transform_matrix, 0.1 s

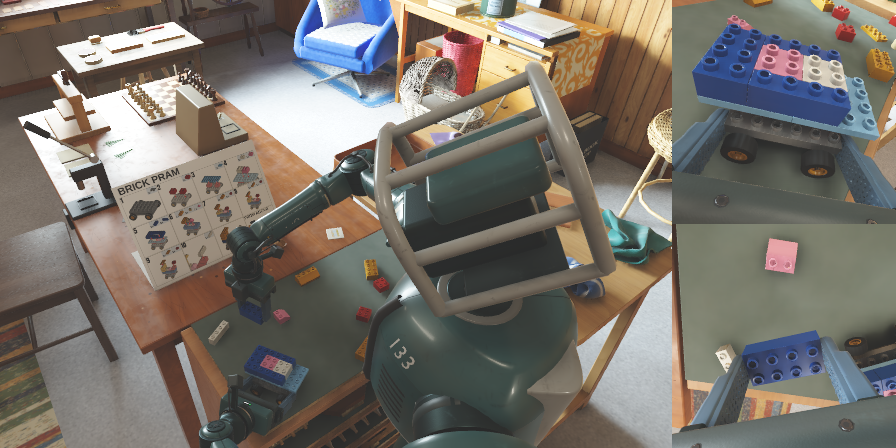R 431 -353 115, 1 0 -100, -89 45 -1, 63. L 369 -192 39, -31 -85 -44, -94 34 1, 95. Base. Camera 169 450 1055, 6 -77 -64, -100 -7 -1
right matrix: -0.451 -0.892 0.009 0.431 -0.892 0.451 -0.003 -0.353 -0.001 -0.009 -1.000 0.115; gripper: 0.063
left matrix: -0.141 -0.940 -0.309 0.369 -0.412 0.340 -0.845 -0.192 0.900 0.008 -0.435 0.039; gripper: 0.095
base: 0.000 0.000 0.000

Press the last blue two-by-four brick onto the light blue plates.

right matrix: -0.155 -0.988 0.007 0.410 -0.988 0.155 -0.001 -0.327 0.000 -0.007 -1.000 0.123; gripper: 0.054
left matrix: -0.143 -0.941 -0.307 0.369 -0.420 0.338 -0.842 -0.192 0.896 0.009 -0.444 0.035; gripper: 0.083
